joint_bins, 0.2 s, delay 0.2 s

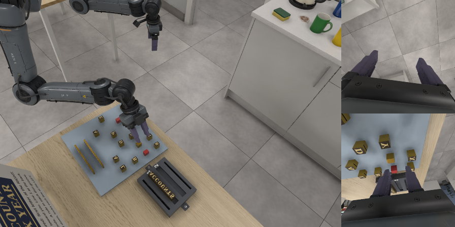R joints -10 15 25 109 -2 -85 43, 395 -550 75, 22 -40 -89, 88 48 0, 36. L joints 27 -12 -22 72 1 -102 23, 545 18 75, 0 0 -100, 0 100 0, 94. Torso joints 527. Base. Camera 329 -1063 932, 19 56 -80, 97 -23 7

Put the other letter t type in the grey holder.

116 139 104 145 125 117 163 98 128 128 128 128 128 128 128 255 128 128 128 128
